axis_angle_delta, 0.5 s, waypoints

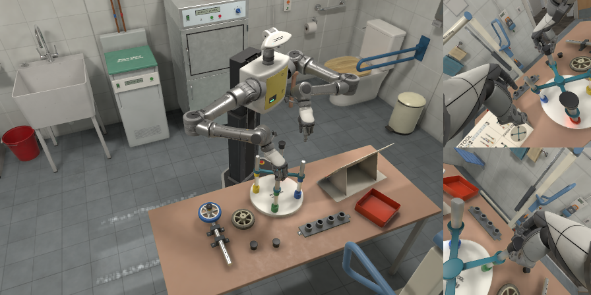R 477 -481 1015, 6 -1 -100, 98 -18 6, 24, tips 15 29 134, 25 68 135, 7 70 135, -11 63 131. L 448 -228 1092, 4 -3 -100, -76 64 -5, 41, tips 12 -11 134, 16 -90 135, 7 -47 80, -11 -44 71. Base. Camera 1052 -1496 2207, -51 55 -66, 75 66 -3

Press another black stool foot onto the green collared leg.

right position: 0.0 0.1 0.0; rotation: -0.28 0.61 -0.74 0.1; gripper: 2.7; thumb: 0.0 -0.1 0.0; index: 0.0 0.1 0.0; middle: 0.0 0.2 0.0; ring: 0.0 0.2 0.0
left position: 0.0 0.0 0.0; gripper: 4.1; thumb: 0.0 0.0 0.0; index: 0.0 0.0 0.0; middle: 0.0 0.0 0.0; ring: 0.0 -0.1 -0.1
